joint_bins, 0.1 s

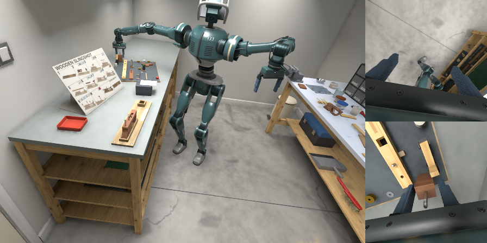R joints 88 96 -113 38 -69 75 -97, 163 -803 63, 1 0 -100, 59 -81 0, 48. L joints 9 108 -3 93 -72 95 -133, 353 535 268, -1 0 -100, 71 -71 -1, 110. Torso joints 422. Base. Camera 1412 637 690, -71 -39 -58, -54 83 10

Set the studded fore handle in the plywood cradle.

128 128 128 128 128 128 128 50 128 128 128 128 128 128 128 255 128 128 128 128
